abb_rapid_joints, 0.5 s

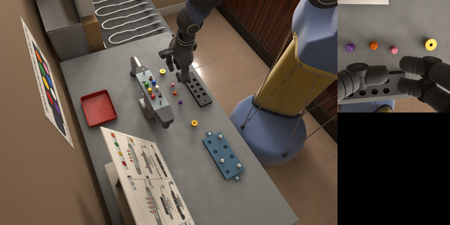R joints 2 123 -19 126 -65 16 -99, 433 -654 100, -9 -9 -99, -74 -66 13, 11, tips 0 -18 159, 15 16 160, -15 16 160. Torso joints 579. Base. Camera 992 -527 769, -49 -12 -86, -34 94 6
MoveAbsJ [1.9,123.3,-19.1,125.8,-64.7,15.8,-99.3], vmax, fine, tool0;
g_MoveTo 11.0;
Set_thumb [0.0,-17.7,158.6];
Set_index [15.2,16.1,160.3];
Set_middle [-15.2,15.6,159.7];
Set_torso [579.1];
Set_base [0.0,0.0,0.0];

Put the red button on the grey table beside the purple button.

MoveAbsJ [-3.5,121.7,-7.8,114.9,-71.4,28.8,-46.9], vmax, fine, tool0;
g_MoveTo 10.8;
Set_thumb [0.0,-17.3,158.6];
Set_index [15.2,16.8,160.2];
Set_middle [-15.2,15.7,159.6];
Set_base [-0.1,0.1,0.0];
